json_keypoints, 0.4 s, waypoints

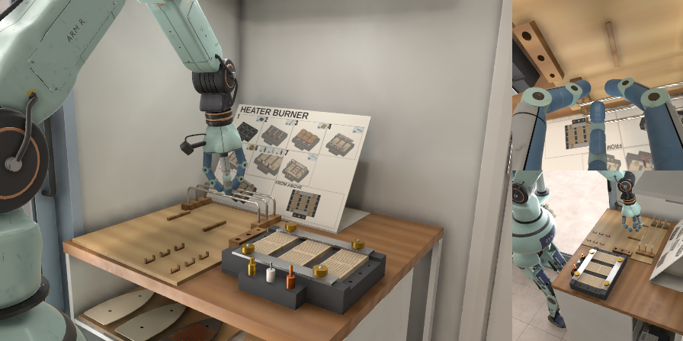R 547 106 114, 15 -2 -99, 71 70 9, 19, tips 0 -17 146, 15 9 147, -15 9 146. Base. Camera -246 -577 405, 77 59 -24, 61 -79 2
{"arm": {"points": [528.8, 108.7, 232.4, 532.6, 92.6, 112.0, 560.4, 120.0, 115.6], "thumb": [0.0, -17.3, 146.4], "index": [15.5, 8.9, 147.0], "middle": [-15.3, 8.9, 146.2]}, "base": [0.0, 0.0, 0.000]}

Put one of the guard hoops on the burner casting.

{"arm": {"points": [561.2, 165.9, 220.0, 572.4, 148.8, 100.2, 594.7, 180.7, 104.1], "thumb": [0.0, -17.3, 146.3], "index": [14.9, 8.4, 146.2], "middle": [-15.4, 9.0, 146.2]}, "base": [0.1, 0.0, 0.000]}
